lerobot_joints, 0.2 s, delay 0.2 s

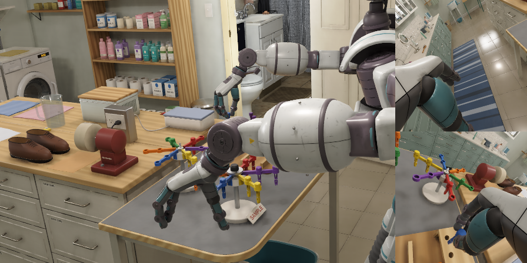R joints 43 67 -30 95 86 -63 -26, 663 -469 226, 0 0 -100, 78 62 0, 10, tips 22 42 153, 34 71 155, 8 73 155. L joints 84 113 -80 123 84 -46 15, 423 601 335, 0 0 -100, -100 0 0, 119, tips 21 14 152, 30 -130 154, 6 -130 154. Torso joints 554. Base. Camera 2 1582 952, 35 -87 -35, -94 -33 -9
{"right_j1.pos": 43.0, "right_j2.pos": 66.8, "right_j3.pos": -29.8, "right_j4.pos": 94.5, "right_j5.pos": 86.3, "right_j6.pos": -62.6, "right_j7.pos": -25.6, "right_grip.pos": 9, "right_thumb_x.pos": 21.7, "right_thumb_y.pos": 41.5, "right_thumb_z.pos": 153.4, "right_index_x.pos": 33.6, "right_index_y.pos": 71.3, "right_index_z.pos": 155.1, "right_middle_x.pos": 8.3, "right_middle_y.pos": 73.2, "right_middle_z.pos": 154.8, "left_j1.pos": 83.9, "left_j2.pos": 113.0, "left_j3.pos": -80.1, "left_j4.pos": 123.1, "left_j5.pos": 83.6, "left_j6.pos": -46.1, "left_j7.pos": 14.6, "left_grip.pos": 100, "left_thumb_x.pos": 21.5, "left_thumb_y.pos": 13.6, "left_thumb_z.pos": 151.9, "left_index_x.pos": 29.9, "left_index_y.pos": -129.7, "left_index_z.pos": 153.6, "left_middle_x.pos": 5.8, "left_middle_y.pos": -130.2, "left_middle_z.pos": 154.5, "t1.pos": 553.7, "forward.pos": 0.0, "left.pos": 0.0, "turn_left.pos": 0.0}

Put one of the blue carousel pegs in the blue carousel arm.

{"right_j1.pos": 52.7, "right_j2.pos": 57.3, "right_j3.pos": -34.6, "right_j4.pos": 99.7, "right_j5.pos": 68.4, "right_j6.pos": -68.3, "right_j7.pos": -0.3, "right_grip.pos": 0, "right_thumb_x.pos": 23.5, "right_thumb_y.pos": 55.7, "right_thumb_z.pos": 149.4, "right_index_x.pos": 32.6, "right_index_y.pos": 63.3, "right_index_z.pos": 152.0, "right_middle_x.pos": 8.1, "right_middle_y.pos": 66.3, "right_middle_z.pos": 151.9, "left_j1.pos": 83.9, "left_j2.pos": 113.0, "left_j3.pos": -80.1, "left_j4.pos": 123.1, "left_j5.pos": 83.7, "left_j6.pos": -46.0, "left_j7.pos": 14.5, "left_grip.pos": 100, "left_thumb_x.pos": 21.5, "left_thumb_y.pos": 13.6, "left_thumb_z.pos": 151.9, "left_index_x.pos": 29.9, "left_index_y.pos": -129.7, "left_index_z.pos": 153.6, "left_middle_x.pos": 5.8, "left_middle_y.pos": -130.2, "left_middle_z.pos": 154.5, "t1.pos": 553.7, "forward.pos": 0.0, "left.pos": 0.0, "turn_left.pos": 0.0}
